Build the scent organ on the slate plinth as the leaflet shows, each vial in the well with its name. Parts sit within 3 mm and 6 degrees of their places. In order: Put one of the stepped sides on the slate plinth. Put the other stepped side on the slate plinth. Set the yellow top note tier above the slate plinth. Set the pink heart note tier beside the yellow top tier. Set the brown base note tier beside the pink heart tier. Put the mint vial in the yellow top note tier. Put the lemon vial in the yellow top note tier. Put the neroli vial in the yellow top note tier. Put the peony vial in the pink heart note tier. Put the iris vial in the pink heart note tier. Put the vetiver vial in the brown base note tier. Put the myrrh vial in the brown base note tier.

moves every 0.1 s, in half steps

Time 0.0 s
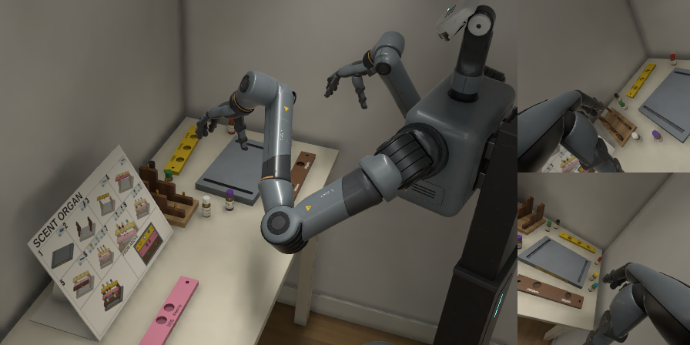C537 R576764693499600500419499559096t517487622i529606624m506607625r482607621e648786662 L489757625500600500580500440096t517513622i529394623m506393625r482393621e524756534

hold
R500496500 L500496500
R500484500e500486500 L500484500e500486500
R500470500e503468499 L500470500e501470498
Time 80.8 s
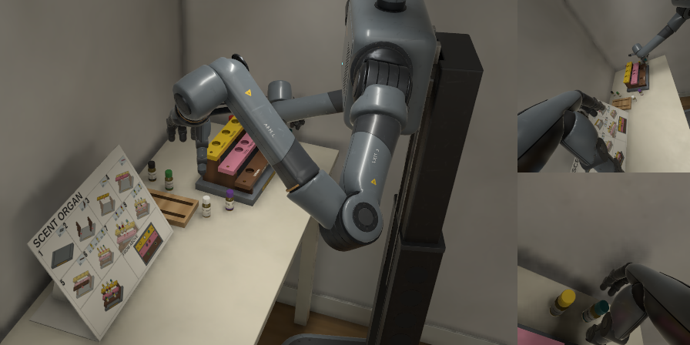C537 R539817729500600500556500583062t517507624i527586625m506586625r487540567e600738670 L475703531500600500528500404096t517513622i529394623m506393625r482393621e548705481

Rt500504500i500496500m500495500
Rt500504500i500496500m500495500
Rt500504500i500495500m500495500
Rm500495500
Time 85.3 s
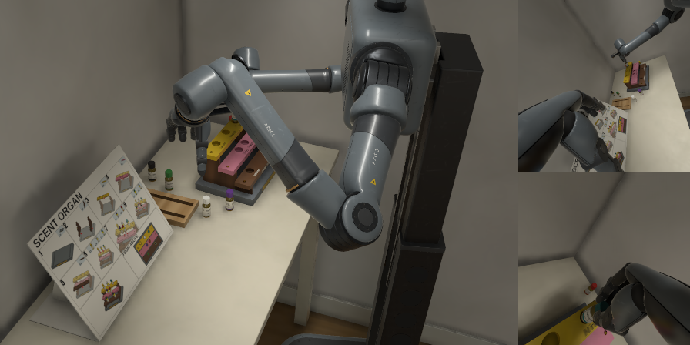C537 R494782713499600500489500599013t516530624i524558625m506559625r487542557e587737683 L475703531500600500528500404096t517513622i529394623m506393625r482393621e547705481

R498510504
R499510502
R500510500
R501512498
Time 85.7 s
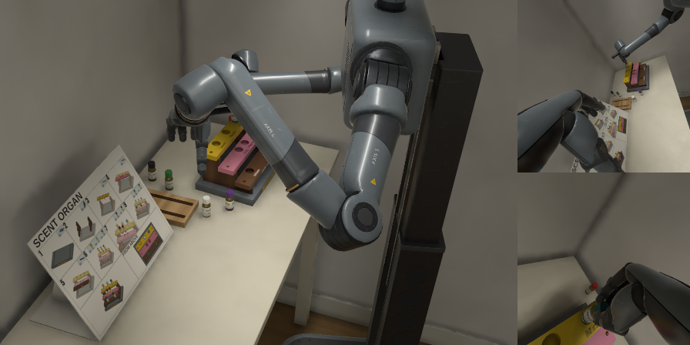C537 R493784714500600500489500599013t516530624i524558625m506559625r487542557e587737683 L475703531500600500528500404096t517513622i529394623m506393625r482393621e547705481

R501512498
R500510500
R499508502
hold
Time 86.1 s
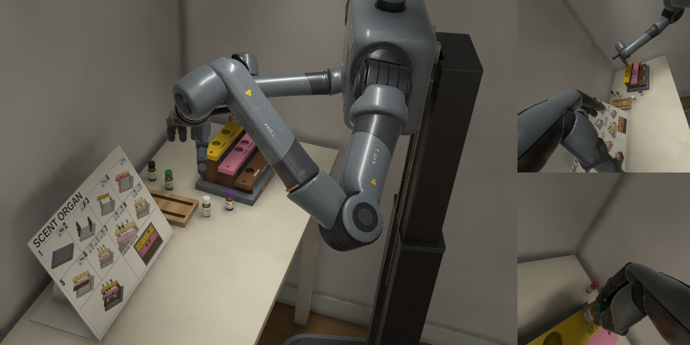C537 R493786714500600500489500599013t516530624i524558625m506559625r487542557e587737683 L475703531500600500528500404096t517513622i529394623m506393625r482393621e547705481

hold
R500500500t502512497i499493497m500494497r500501500
Rt501504499i500498499m500498499
R500498500t500499500i500501500m500501500r500499500
R500496500t500499500i500501500m500501500r500499500
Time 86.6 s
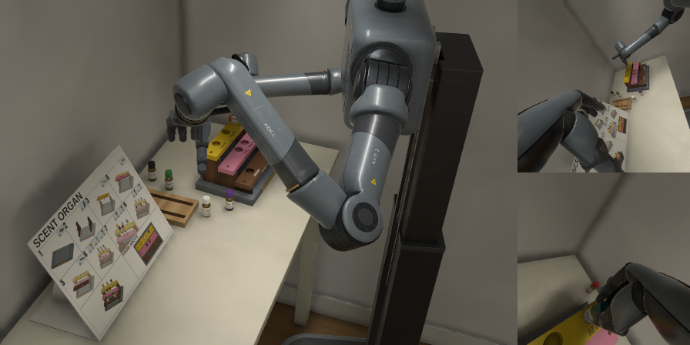C537 R493786714500600500489500599015t517528624i525559625m506560625r486542557e587737683 L475703531500600500528500404096t517513622i529394623m506393625r482393621e547705481

R500492500t500498500i500502500m500502500
R502482501t500498500i500502500m500502500
R506462502t500495500i501507500m500507500r500500502
R516450509t500492500i501513500m500511500r500499505
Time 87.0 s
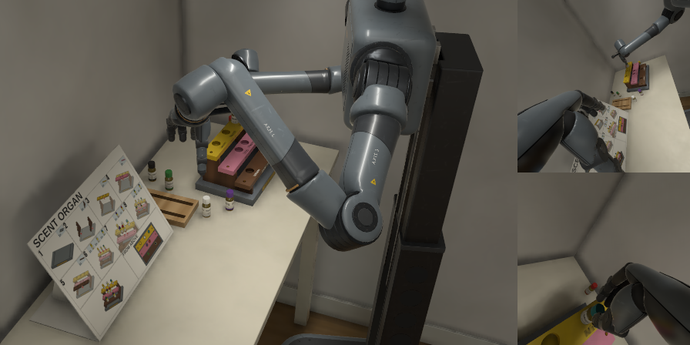C537 R494783714500600500489500599019t516526624i525561625m506562625r487542557e587737683 L475703531500600500528500404096t517513622i529394623m506393625r482393621e547705481

R550466532500496500500t500494500i501511500r500498506e551480517
R584494553500490500500t500498500m500505500r500499506
R596522560500488500500i500501500r500500505
R592544559500488500500
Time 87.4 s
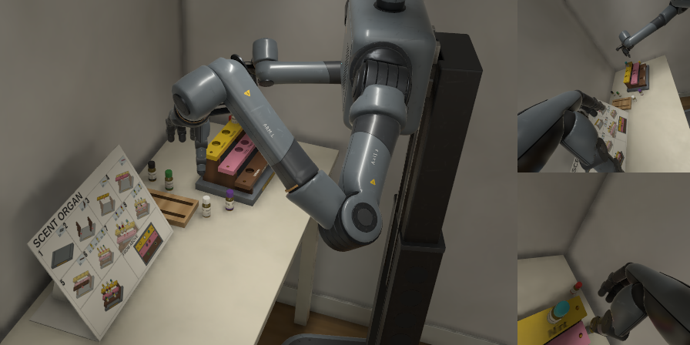C537 R509779724500600500483500599035t516520624i526573625m506572625r487540564e603731686 L475703531500600500528500404096t517513622i529394623m506393625r482393621e547705481

R575570549500488500500r500500502
R556588537499488502500r500500501
R535594521499490502500e519492495
R519588512502492501500e499502497
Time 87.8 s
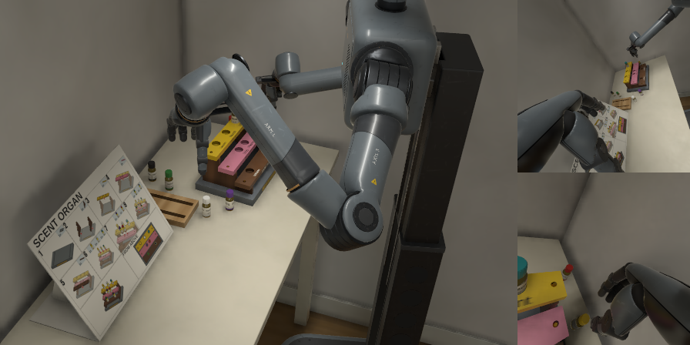C537 R522797732499600500474500597035t516521624i526572625m506572625r487540566e613727684 L475703531500600500528500404096t517513622i529394623m506393625r482393621e547705481

R508564506
R504542502500498500500
R501520498
hold
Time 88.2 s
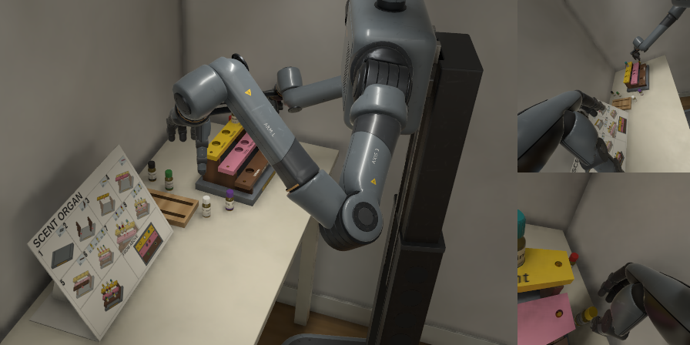C537 R523807733499600500472500596035t516521624i526572625m506572625r487540566e611728683 L475703531500600500528500404096t517513622i529394623m506393625r482393621e548705481

hold
hold
R501508503
R501518503
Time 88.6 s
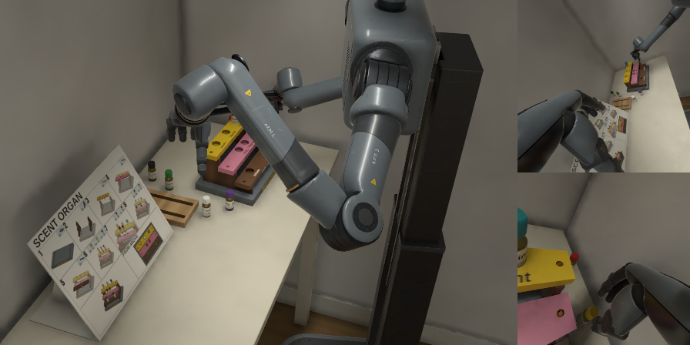C537 R523808733499600500472500596035t516521624i526572625m506572625r487540566e611728683 L475703531500600500528500404096t517513622i529394623m506393625r482393621e548705481

R500530500
R500538500
R500534500
R498522499
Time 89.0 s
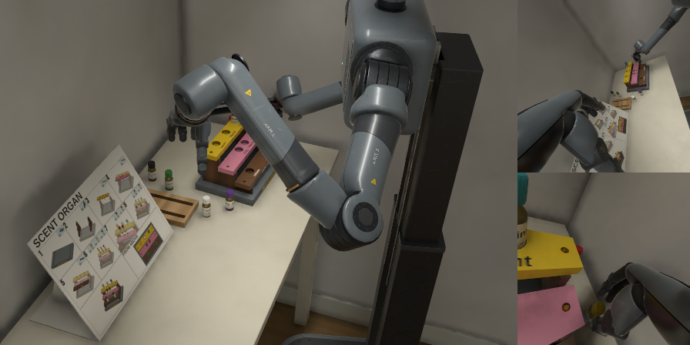C537 R523814733499600500472500596035t516521624i526572625m506572625r487540566e608731682 L475703531500600500528500404096t517513622i529394623m506393625r482393621e548705481

R500512500
hold
hold
hold
Rt500506500i499493500m500494500
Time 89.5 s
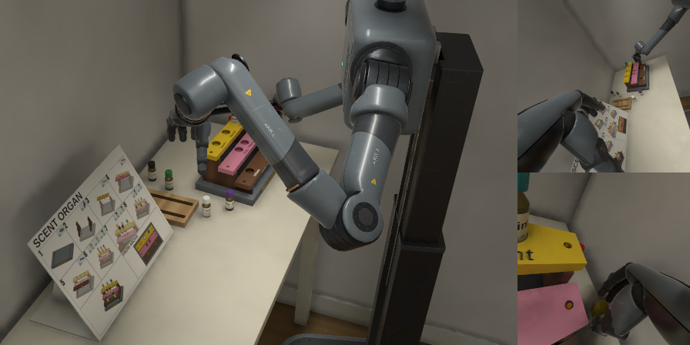C537 R523816733499600500472500596035t516521624i526572625m506572625r487540566e608731682 L475703531500600500528500404096t517513622i529394623m506393625r482393621e548705481

hold
Rt500506500i499493500m500494500
Rt500505500i499492500m500494500
Rt500505500i499493500m500494500
